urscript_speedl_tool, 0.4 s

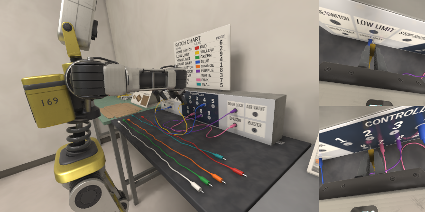R 132 236 926, 49 82 30, 52 0 -85, 12. L 15 240 1114, 49 82 31, 53 0 -85, 12. Base. Camera 371, -3 26 97, 99 12 0

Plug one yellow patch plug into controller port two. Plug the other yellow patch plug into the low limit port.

speedl(in_tool([-0.001, -0.002, 0.002, 0.01, 0.00, -0.01]), a=5) # right
rq_move(254) # right
speedl(in_tool([0.000, 0.000, 0.001, 0.00, 0.00, 0.01]), a=5) # left
rq_move(254) # left
set_base([0.000, 0.000, 0.000])
